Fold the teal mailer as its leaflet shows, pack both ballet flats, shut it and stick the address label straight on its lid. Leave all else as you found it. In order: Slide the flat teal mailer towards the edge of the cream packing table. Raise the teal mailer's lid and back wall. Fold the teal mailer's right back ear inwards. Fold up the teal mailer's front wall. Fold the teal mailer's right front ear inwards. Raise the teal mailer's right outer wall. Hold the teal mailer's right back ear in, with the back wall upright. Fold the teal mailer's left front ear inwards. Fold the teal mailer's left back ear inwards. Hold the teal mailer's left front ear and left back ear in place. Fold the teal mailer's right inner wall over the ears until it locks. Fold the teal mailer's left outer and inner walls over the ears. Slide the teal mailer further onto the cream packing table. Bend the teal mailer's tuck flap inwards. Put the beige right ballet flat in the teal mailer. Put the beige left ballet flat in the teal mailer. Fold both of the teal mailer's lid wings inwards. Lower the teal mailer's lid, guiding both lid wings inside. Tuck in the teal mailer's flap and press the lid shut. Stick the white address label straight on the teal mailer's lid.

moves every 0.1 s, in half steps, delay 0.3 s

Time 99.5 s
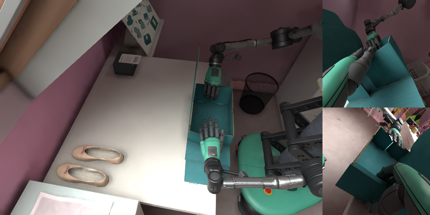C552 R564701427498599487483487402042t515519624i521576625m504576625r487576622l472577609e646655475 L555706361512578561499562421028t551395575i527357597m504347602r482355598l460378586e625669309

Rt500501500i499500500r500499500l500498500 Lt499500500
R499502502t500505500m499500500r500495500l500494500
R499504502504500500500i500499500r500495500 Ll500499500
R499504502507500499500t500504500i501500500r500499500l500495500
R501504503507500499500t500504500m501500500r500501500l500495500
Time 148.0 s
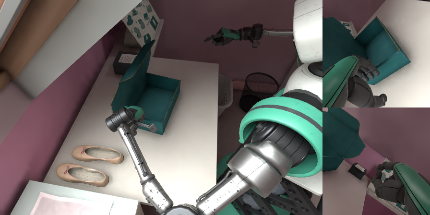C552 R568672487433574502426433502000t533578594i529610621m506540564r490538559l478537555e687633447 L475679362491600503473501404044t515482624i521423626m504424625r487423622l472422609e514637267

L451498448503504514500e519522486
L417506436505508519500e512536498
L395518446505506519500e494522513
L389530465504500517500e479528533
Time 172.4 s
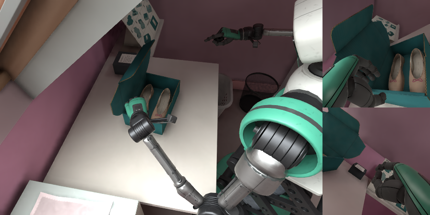C552 R568672487433574502426433502000t533578594i529610621m506540564r490538559l478537555e688632447 L481671376494592538522539411037t515479624i521427625m504427625r487427621l472425609e538674283

L490502483514508504500
hold
hold
hold
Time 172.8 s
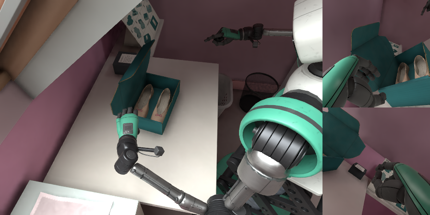C552 R568672487433574502426433502000t533578594i529610621m506540564r490538559l478537555e688632447 L474672365496577564505564423037t515479624i521427625m504427625r487427621l472425609e545677283

hold
Lt515495500i500489501m500495501r500499500
Lt540474492i502467496m500474503r499487502l499496500
Lt550453477i504448486m500449497r498462498l494482497
L500500500t534440462i505446474m500437483r496445487l491469490
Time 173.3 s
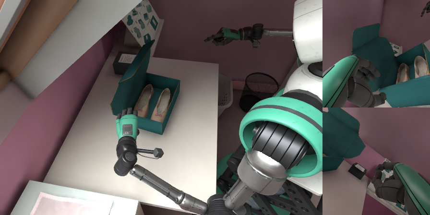C552 R568672487433574502426433502000t533578594i529610621m506540564r490538559l478537555e688632447 L474672365496577564505564423037t516479624i521427626m504427625r487427621l472425609e545677283

Lt500440457i503468480m501453478r496447476l490463481
Lt488462472i501487488m501476483l494472481
Lt492487490i501495494m500490491r500491493l498490492
Lt497500502i501500501m500502502r501503503l500498497
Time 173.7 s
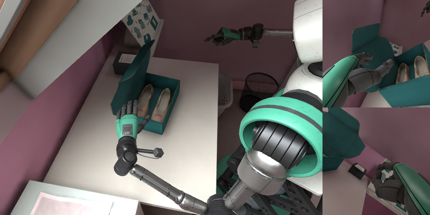C552 R568672487433574502426433502000t533578594i529610621m506540564r490538559l478537555e688632447 L474672365496577564505564423043t572424595i526367607m504365618r484378615l465399603e545677283

Lt496509511i502511511m500550521r501524515l501509507
Lt487514516i502520516m501598501r504576512l506545514
Lt478518514i502520514m501595457r507597472l514575490
Lt479513508m500554442r506569440l514567457
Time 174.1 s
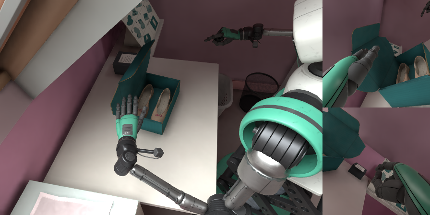C552 R568672487433574502426433502000t533578594i529610621m506540564r490538559l478537555e688632447 L474672365496577564505564423028t561400578i527360601m504355610r483362605l461382592e545677283

Lt487506502i500510505m500513463l515529453
Lt494503499i500509504l504503472
Lt498503500m500500494l500499491
Lt500503502i500503501m500499495r500500498 B500500501
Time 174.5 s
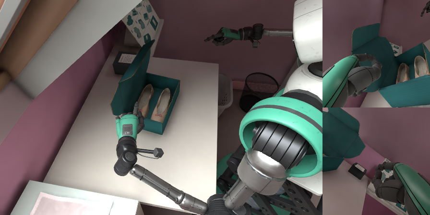C552 R568672487433574502426433502000t533578594i529610621m506540564r490538559l478537555e688632447 L474672365496577564505564423000t536419594i529382618m505461574r490464571l478463572e545677283

Lt500502501l500500498 B502496509
Lt499501500 B505488524
B508480540
B511474553
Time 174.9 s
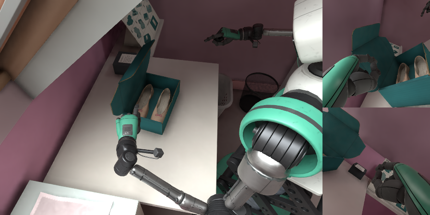C552 R568672487433574502426433502000t533578594i529610621m506540564r490538559l478537555e688632447 L474672365496577564505564423000t533421595i529390621m505460565r490463559l478463555e545677283

B513470562
B514468567
B514469567
B513471562
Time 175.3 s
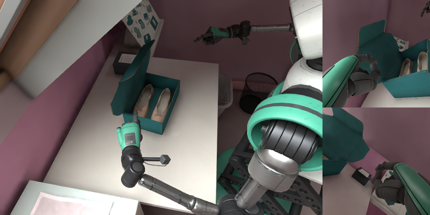C552 R555672488433574495426433494000t533578594i529610621m506540564r490538559l478537555e678632461 L475672357489577563513564424000t532422594i529390621m505460564r490463559l478463554e554677283

B511475553
B508481540
L501500498 B505488524
B502496509
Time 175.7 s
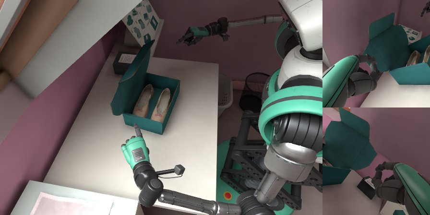C552 R528672486436574480429433478000t533578594i529610621m506540564r490538559l478537555e656632485 L478672341476577559530564429000t532422594i529390621m505460564r490463559l478463554e571677286

hold
hold
hold
hold
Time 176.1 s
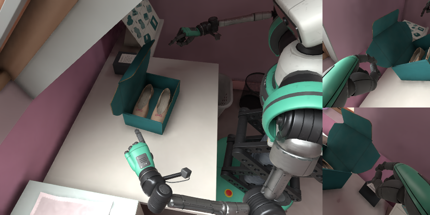C552 R520672485438574476430433474000t533578594i529610621m506540564r490538559l478537555e646632493 L480672337472577558534564431000t532422594i529390621m505460564r490463559l478463554e577677288

hold
hold
hold
hold
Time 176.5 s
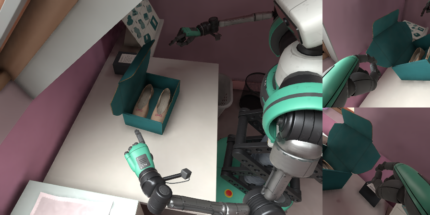C552 R521672485438574476430433474000t533578594i529610621m506540564r490538559l478537555e646632493 L480672336472577558534564431000t532422594i529390621m505460564r490463559l478463554e577677288

Re503522493
Re507542483
Re506548481
R500498500e503550477
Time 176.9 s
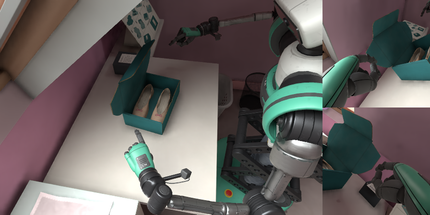C552 R521672485438574476430433474000t533578594i529610621m506540564r490538559l478537555e646632493 L480672336472577558534564431000t532422594i529390621m505460564r490463559l478463554e577677288

Re500554474
R498496499e497556471
Re495560467
Re488562462
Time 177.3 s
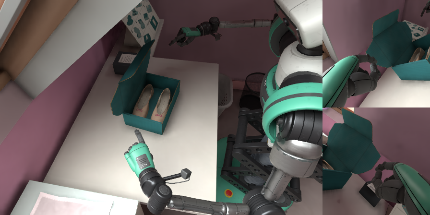C552 R521672485438574476430433474000t533578594i529610621m506540564r490538559l478537555e648642489 L480672336472577558534564431000t532422594i529390621m505460564r490463559l478463554e577677288

Re482566455
R500498500e476566450
R499498497502498501500e469566445
Re462562442
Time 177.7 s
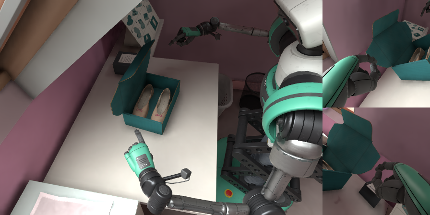C552 R521672485438575476430433474000t533578594i529610621m506540564r490538559l478537555e646655482 L480672336472577558534564431000t532422594i529390621m505460564r490463559l478463554e577677288

Re454558439
R499498502e449552437
Re461532455
R500498500500500500500
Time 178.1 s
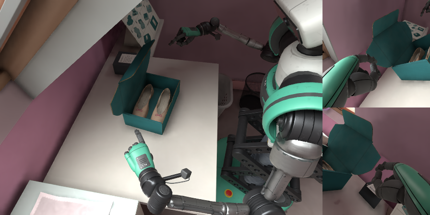C552 R521672484438574476430433473000t533578594i529610621m506540564r490538559l478537555e640670470 L480672336472577558534564431000t532422594i529390621m505460564r490463559l478463554e577677288

hold
R500500500
hold
R496500498497502501500 L497500503503498499500
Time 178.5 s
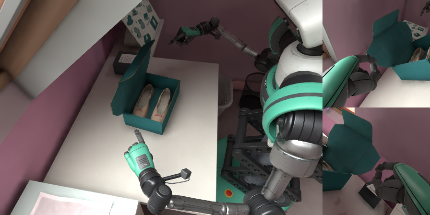C552 R521672485438574476430433474000t533578594i529610621m506540564r490538559l478537555e632677461 L480672336472577558534564431000t532422594i529390621m505460564r490463559l478463554e577677288

R482502492490510502500 L486502518508490497500
R465504485483518504500 L474506535516478494500
R444506478473528506500 L460508552524468489500
R431510472465534506500 L449510563531460485500
R426510470462538508500 L446512570534456486500
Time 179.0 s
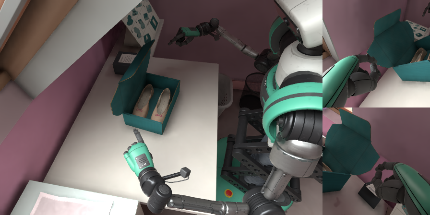C552 R519672484436573476430432478000t533578594i529610621m506540564r490538559l478537555e631677459 L479673338471576559537565434000t532422594i529390621m505460564r490463559l478463554e577678289

R425510467464538508500e468520443 L445512572534454486500e507522570
R425510461466536507500e473512458 L446512575532456486500e499512552
R437508455471532507500e477508462 L455508574530460487500e497508547
R471504451482518505500e499508467 L487504566520474493500e507506534
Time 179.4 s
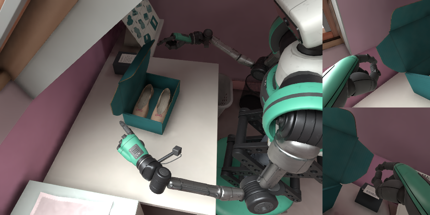C552 R505674478428564475432428512000t533578594i529610621m506540564r490538559l478537555e625682449 L468675351461566565558572462000t532422594i529390621m505460564r490463559l478463554e578683303

R509506449e527506479 L521504553510488498500e523506512
R541508457e556502496 L551508524e542502479
R555512458500500500500e572498500 L569512502e557496453
R553514449i503497501e568498490 L578514505e560494452
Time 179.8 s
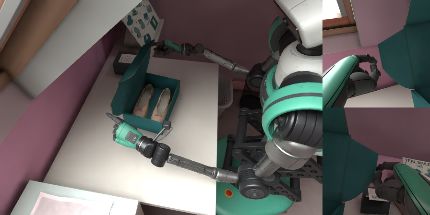C552 R492676469420556479440430540000t533578594i529610621m506540564r490538559l478537555e621684441 L459676367450557565571570494000t532422594i529390621m505460564r490463559l478463554e579685312

R543512440e557498485 L576514520i503503502e557494468
R527508433503496499500i503496502e541498485 L567510536497504501500i503503502
R515500435503490499500i503496502 L556502546497508501500i504505502
R509486445501480498500i503496502 L542488544498520499500i504505502
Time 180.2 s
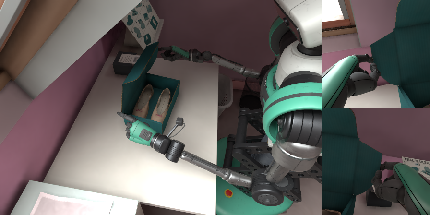C552 R502678460419555480442430541000t533578594i526613620m506540564r490538559l478537555e634685438 L472678369448556565572570498000t532422594i526387620m505460564r490463559l478463554e590685306

R505478459501474498500 L530478532498528499500
R503484477500482500500 L515482515
L507494505500508500500
hold
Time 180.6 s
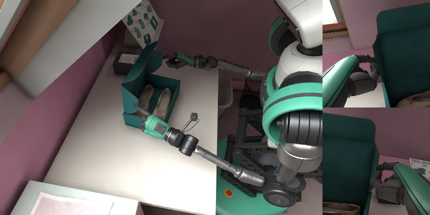C552 R506678447421556475439430537000t533578594i528609622m506540564r490538559l478537555e641684438 L484678377452556568571570493000t532422594i529390622m505460564r490463559l478463554e597684304

Li502502500
R499498502500498500500i502500499 L497498497501502498500
R500492520489492500500 L486492481509506493500i501500499
R502486536480488500500i501501499 L477484468516512489500
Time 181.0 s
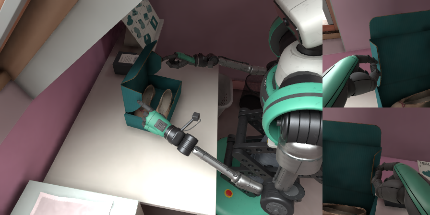C552 R507676444423556469436430533000t533578594i529608623m506540564r490538559l478537555e641682445 L486676379458556572570570487000t532422594i529392622m505460564r490463559l478463554e593682298

R502484536478488501500i501502499 L475482467516512487500i500498499
R501486529480490500500i500502499e503448589 L479486473514510488500e441446420
R502488525483492499500e500452572 L482488477513510490500e446442429
R501490529486494498500e499458554 L481490474511508490500e464460458
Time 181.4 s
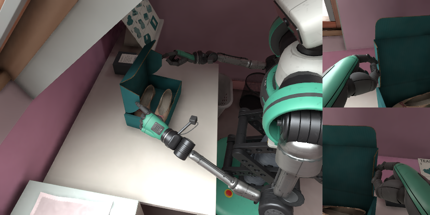C552 R507674447424554463435432534000t533578594i530607622m506540564r490538559l478537555e642678456 L485675377462554575572568488000t532422594i530393622m505460564r490463559l478463554e587679289

R498490530486494498500i499500500e493492510 L480490476511508490500e487492494
R499486528479490498500i499501500 L481484479516510487500i499499500e497514516
R496480524467482495500 L479480482522518475500e482510516
R488474523457476488500 L475474487525524463500
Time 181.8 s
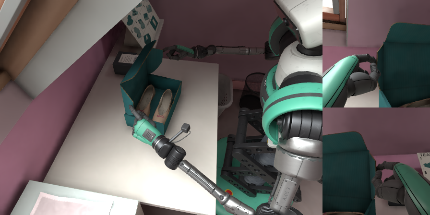C552 R507671453427548450432437539000t533578594i530609621m506540564r490538559l478537555e642667472 L480672371473548583577563489000t532422594i530391621m505460564r490463559l478463554e576668275

R484472521454474485500 L474472491526526459500
R484474521455472483500 L475474493527526457500
R485474520453472484500 L476474494527526457500
R484474517453474484500 L476474496526526459500
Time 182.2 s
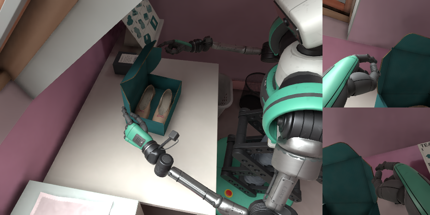C552 R506666458437537431424451543000t533578594i529610621m506540564r490538559l478537555e637670470 L476667367493537593586549487000t532422594i529390621m505460564r490463559l478463554e572669278

R479478508455474483500 L476476505526526461500
R473480493462478486500 L484478521522522464500
R465488459477488492500 L499488552514512478500
R465494430 L515496576503504493500e484506526
